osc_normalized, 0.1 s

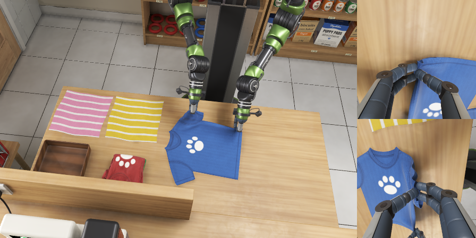R 390 -138 108, 10 0 -99, -99 1 -10, 0, tips 0 -4 141, 12 8 145, -12 7 144. L 421 84 57, 5 0 -100, 100 -1 5, 0, tips 0 5 141, 12 -7 144, -12 -6 144. Base. Camera 1281 -150 1356, -56 -3 -83, -11 99 4

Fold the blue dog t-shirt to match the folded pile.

[-0.024, 0.021, 0.050, 0.001, -0.015, 0.000, 1.00, 0.000, 0.000, 0.000, 0.000, 0.000, 0.000, 0.000, 0.000, 0.000, -0.029, 0.020, 0.047, -0.003, -0.011, 0.000, 1.00, 0.000, 0.000, 0.000, 0.000, 0.000, 0.000, 0.000, 0.000, 0.000, 0.000, 0.000, 0.000]
